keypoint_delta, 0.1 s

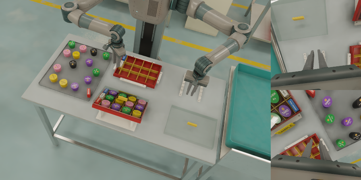R -23 1172 1029, 0 100 0, -55 0 84, 28. L 429 1175 829, 0 100 0, -95 0 31, 17. Base. Camera 1277, 7 81 58, 100 -8 0

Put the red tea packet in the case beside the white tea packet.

R473495455481499491521500506 L500500500 B500500500
